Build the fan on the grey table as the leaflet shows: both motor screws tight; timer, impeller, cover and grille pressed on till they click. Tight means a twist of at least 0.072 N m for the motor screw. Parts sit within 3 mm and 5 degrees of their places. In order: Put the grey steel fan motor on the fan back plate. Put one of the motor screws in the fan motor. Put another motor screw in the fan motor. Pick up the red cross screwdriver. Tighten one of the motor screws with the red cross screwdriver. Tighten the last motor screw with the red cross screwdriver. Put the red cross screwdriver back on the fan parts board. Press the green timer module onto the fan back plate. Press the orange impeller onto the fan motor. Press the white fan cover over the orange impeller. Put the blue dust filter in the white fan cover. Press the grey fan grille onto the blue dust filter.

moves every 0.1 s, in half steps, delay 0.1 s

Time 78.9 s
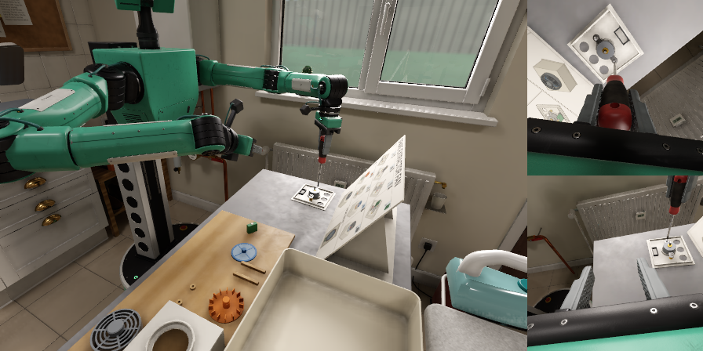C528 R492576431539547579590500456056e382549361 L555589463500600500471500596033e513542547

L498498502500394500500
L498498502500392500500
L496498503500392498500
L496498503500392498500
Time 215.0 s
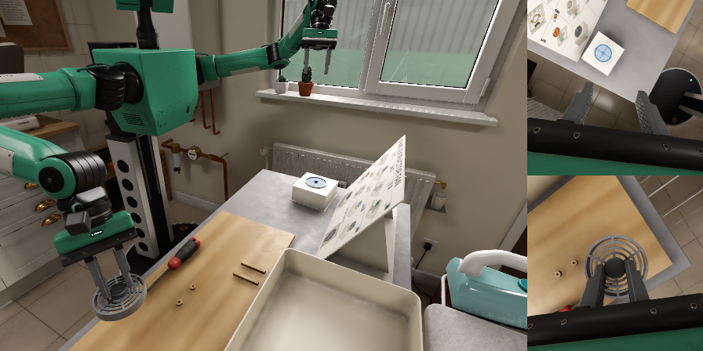C528 R439601332525593471424500435026e338534369 L545527481495593463401500514056e517519579

R570486581500482500500
R570494583500482500500
R570498583500484500500
R570498583500482500500
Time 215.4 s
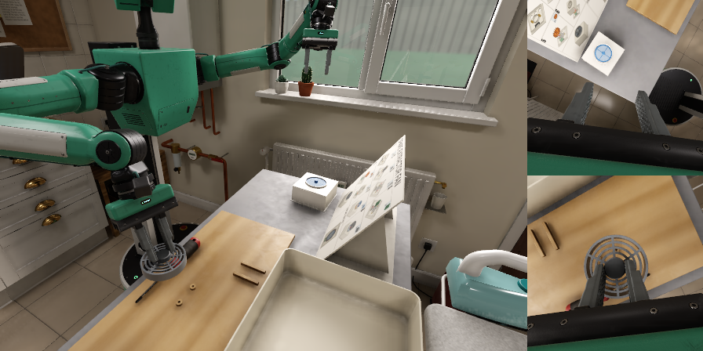C528 R456599349528593475434500425026e350539365 L545527481495593463401500515056e517519579

R570498583500482500500
R570498583500482500500e581522484
R570496583500482498500
R570496583500482498500
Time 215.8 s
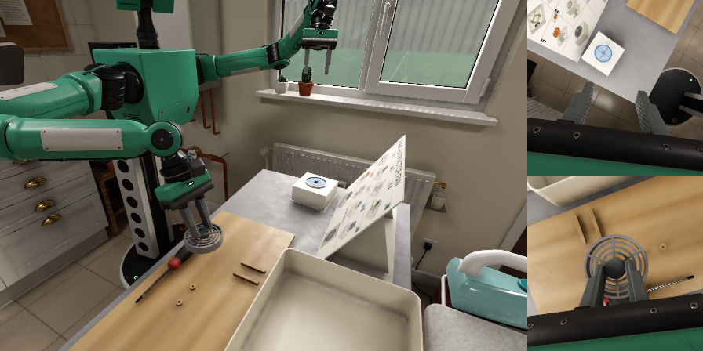C528 R470599365530593478443500418026e362543362 L545527481495593463401500514056e517519579

R570500583500484500500
R570498583500484500500
R570496583500482500500
R570496583500482498500
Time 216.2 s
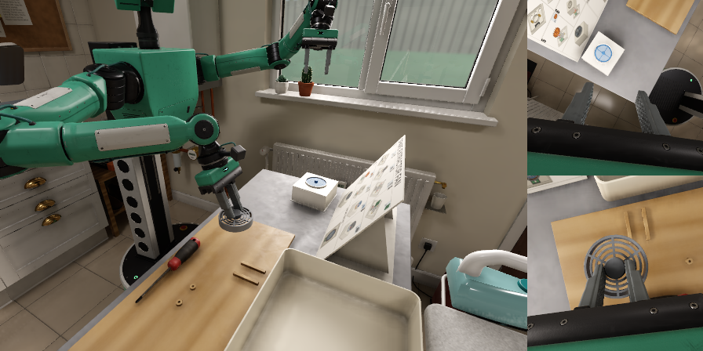C528 R489599385534593483456500410026e386550362 L545527481495593463401500514056e517519579

R569498583500482498500e595514517
R571498585500482500500e596512521
R570496583500482500500e597512527
R569496583500484498500
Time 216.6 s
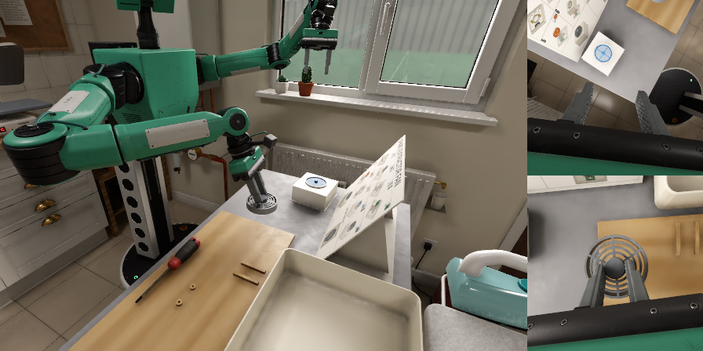C528 R503599401535593487467500406026e402552365 L545527481495593463401500514056e517519579

R570496583500484498500
R570496583500482500500
R569496583500482500500
R569498583500482498500
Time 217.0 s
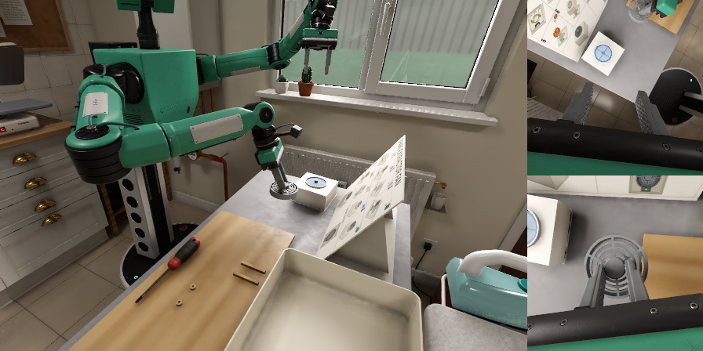C528 R520599418536593492480500402026e422554372 L545527481495593463401500514056e517519579

R570498583500482498500
R570498581500484498500e579500559
R568498581502484498500e576496562
R566502579500486498500
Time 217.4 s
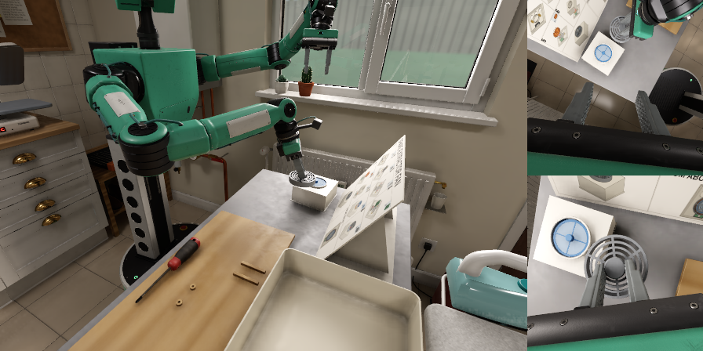C528 R538599439537593498495500400026e444555388 L545527481495593463401500514056e517519579

R559508570500490498500
R546516556500494498500
R524522529
R505524507
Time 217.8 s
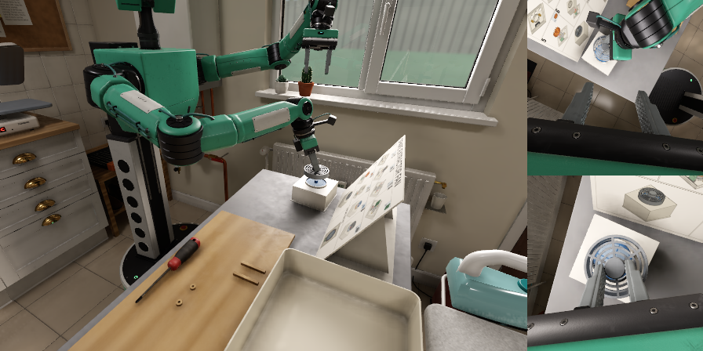C528 R550601452538593500502499400026e454556398 L545527481495593463401500514056e517519579

R498514498502500500500
hold
hold
hold
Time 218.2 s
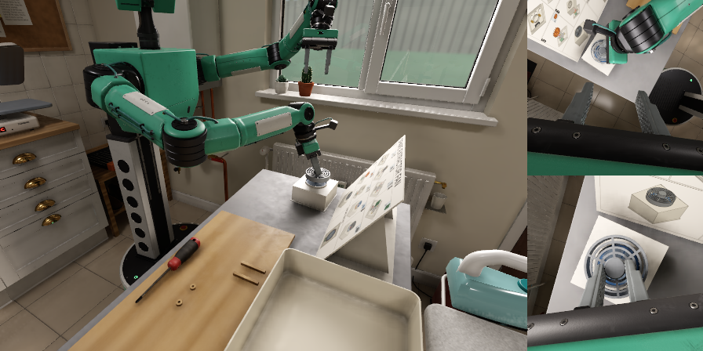C528 R551605453538593501502500400026e454558399 L545527481495593463401500515056e517519579

hold
hold
R496498499
hold
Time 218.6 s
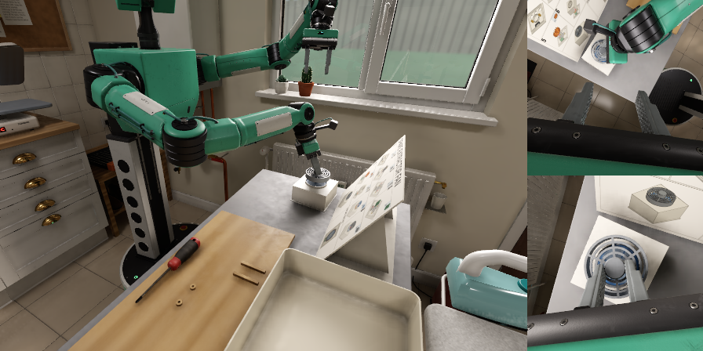C528 R551605453538593501502500400026e454558399 L545527481495593463401500514056e517519579

hold
hold
R496510501
R494520501502500500500
R496522501
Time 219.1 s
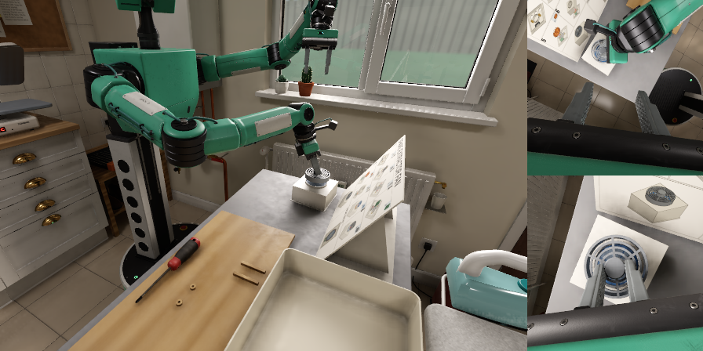C528 R550607452538593501502500400026e453559398 L545527481495593463401500515056e517519579

R498518500
R498516500
R498516500
R498516500
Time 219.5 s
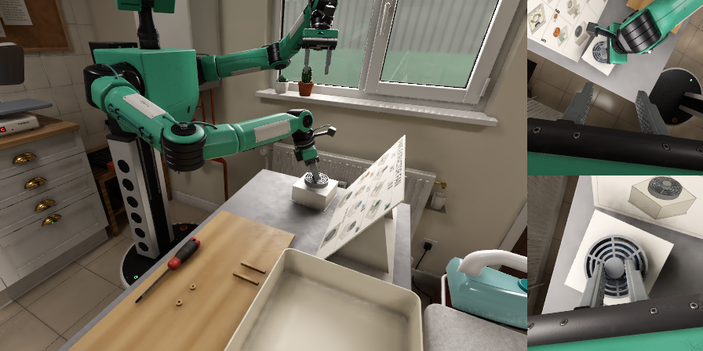C528 R550611452538593502502501400026e453561399 L545527481495593463401500515056e517519579

R498520500500500500500
R498524500
R498528498
R498528498
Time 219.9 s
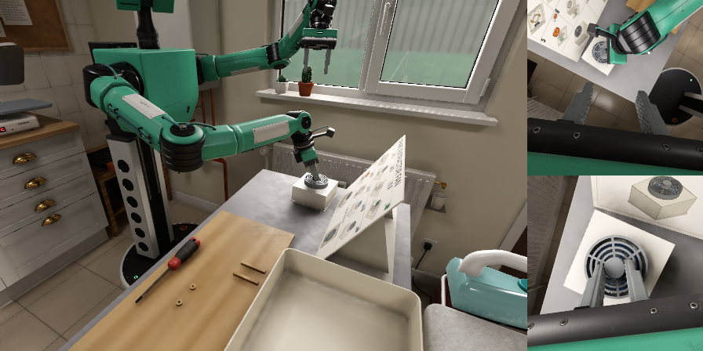C528 R550611453540592501502501400026e453562399 L544526481495593463401500515056e517519579

R498526498
R498512498
R498500498
R498498498
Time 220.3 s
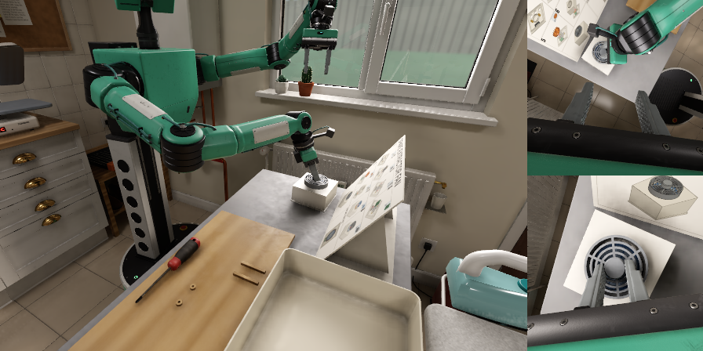C528 R550611452539592501502500400026e453561399 L545527481495593463401500514056e517520579

hold
R496496501
hold
hold
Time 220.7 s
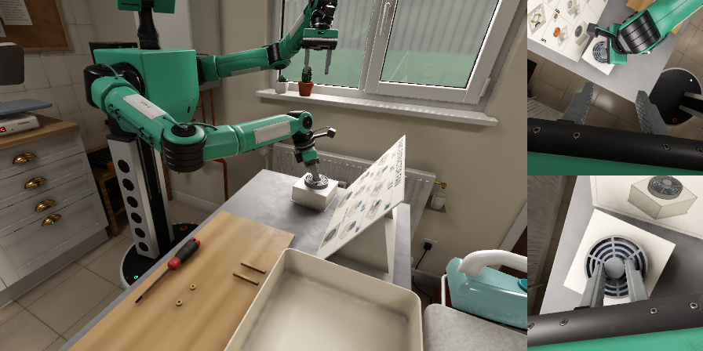C528 R550611452538592501502500400026e453561399 L545527481495593463401500515056e517519579

R496498501
R496498501500500500512
hold
hold
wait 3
